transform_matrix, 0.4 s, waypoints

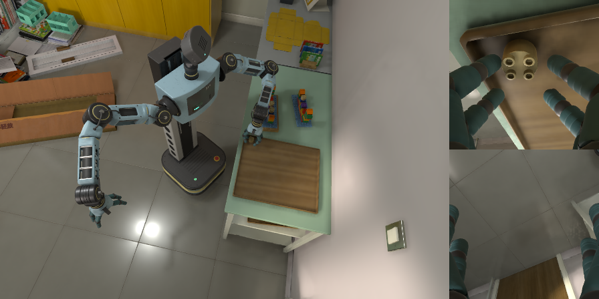R 216 -672 228, 0 0 -100, 0 100 0, 112, tips 19 -66 131, 19 66 131, -19 66 131, -19 -66 131. L 386 131 31, 7 -23 -97, 95 32 0, 40, tips 19 28 131, 19 -28 131, -19 -28 131, -19 28 131. Base. Camera 741 -612 1358, -28 39 -88, 75 66 5
right matrix: -1.000 0.000 -0.002 0.216 0.000 1.000 0.002 -0.672 0.002 0.002 -1.000 0.228; gripper: 0.112; thumb: 0.019 -0.066 0.131; index: 0.019 0.066 0.131; middle: -0.019 0.066 0.131; ring: -0.019 -0.066 0.131
left matrix: -0.311 0.948 0.074 0.386 0.920 0.320 -0.227 0.131 -0.238 -0.002 -0.971 0.031; gripper: 0.040; thumb: 0.019 0.028 0.131; index: 0.019 -0.028 0.131; middle: -0.019 -0.028 0.131; ring: -0.019 0.028 0.131
base: 0.000 0.000 0.000

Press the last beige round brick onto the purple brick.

right matrix: -1.000 0.000 -0.001 0.216 0.000 1.000 0.001 -0.671 0.001 0.001 -1.000 0.228
left matrix: -0.308 0.949 0.073 0.385 0.922 0.316 -0.222 0.130 -0.234 -0.001 -0.972 0.027; middle: -0.019 -0.028 0.132; ring: -0.019 0.027 0.131
